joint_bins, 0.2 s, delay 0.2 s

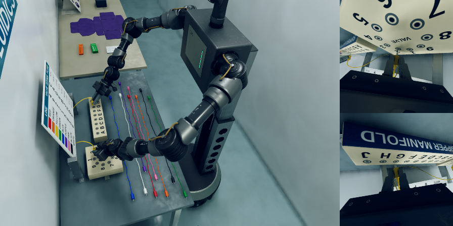R joints 64 39 -110 81 1 -17 85, 652 -222 88, 66 39 -65, -51 86 0, 14. L joints 65 30 -108 70 -4 -4 79, 674 144 88, 54 -54 -64, 71 71 0, 14. Torso joints 921. Base. Camera 596 909 1155, -26 -63 -73, -95 30 8

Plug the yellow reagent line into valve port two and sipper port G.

126 127 128 125 129 129 127 0 126 127 128 124 129 130 127 0 128 128 128 128
